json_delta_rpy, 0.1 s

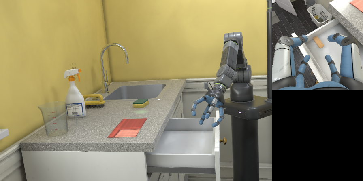R 677 374 949, 73 15 -66, -32 -78 -53, 79, tips 0 -48 147, 48 0 146, 0 47 147, -47 0 147. Camera 1607 1421 1393, -49 -85 -20, -85 51 -9

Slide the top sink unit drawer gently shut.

{"arm": {"position": {"x": -15.0, "y": 2.2, "z": -0.1}, "rotation": {"roll": -0.1, "pitch": -0.1, "yaw": -4.0}}}
